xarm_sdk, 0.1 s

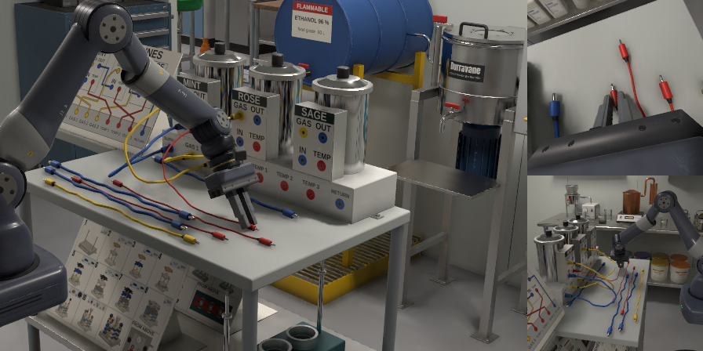R 532 -224 16, 0 -53 -85, -100 0 0, 11. Base. Camera -716 -1407 703, 70 64 -32, 68 -73 2
arm.set_servo_cartesian([532.1, -224.1, 16.3, 179.9, -31.9, -89.7])
arm.set_gripper_position(89)
base.move(0.0, 0.0, 0.0)

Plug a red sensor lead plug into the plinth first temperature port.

arm.set_servo_cartesian([531.7, -222.5, 19.7, 180.0, -31.8, -89.8])
arm.set_gripper_position(4)
